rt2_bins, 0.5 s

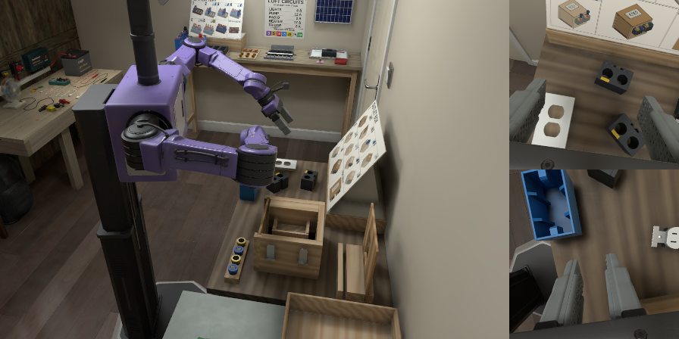R 377 45 141, 8 33 -94, 97 -25 0, 26. L 507 278 237, 63 -13 -77, -21 -98 0, 94. Base. Camera 300 -1140 934, 5 84 -54, 100 -5 1

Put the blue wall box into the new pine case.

0 126 167 127 153 122 128 184 115 157 129 128 128 113 0 128 128 128
